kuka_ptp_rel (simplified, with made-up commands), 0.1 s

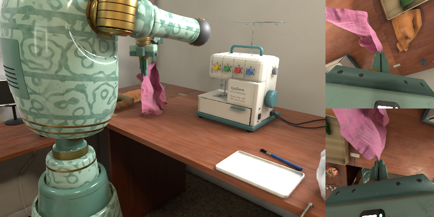R joints 88 9 -84 107 122 -120 109, 375 28 207, 2 0 -100, 48 -88 1, 2. L joints 97 30 -86 89 127 -114 62, 528 139 243, 0 0 -100, 57 82 0, 2. Torso joints 317. Base. Camera -355 -870 416, 65 69 -31, 73 -68 0

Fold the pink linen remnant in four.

R: PTP_REL {A1 1.16, A2 0.94, A3 0.34, A4 1.48, A5 1.98, A6 -0.61, A7 -1.50}
R: GRIP(3.9)
L: PTP_REL {A1 1.34, A2 0.95, A3 -0.89, A4 1.95, A5 0.92, A6 0.49, A7 4.46}
L: GRIP(3.7)
